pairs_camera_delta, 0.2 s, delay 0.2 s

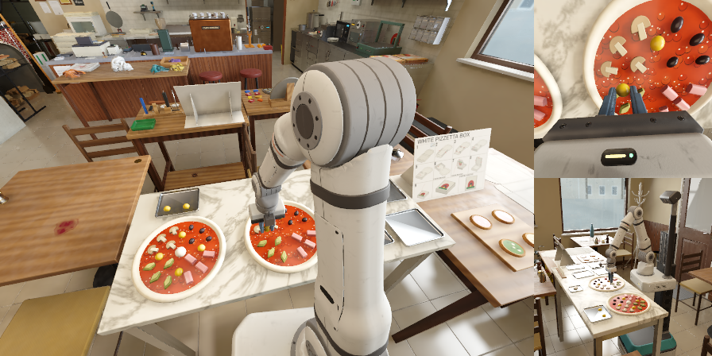R 0 177 719, 0 73 68, 97 -16 17, 25. Base. Camera 1535, 0 -74 -67

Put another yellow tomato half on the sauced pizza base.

position x=-1 y=+25 z=+21 grip=-1 | base forward=+0 left=+0 turn_left=+0.0
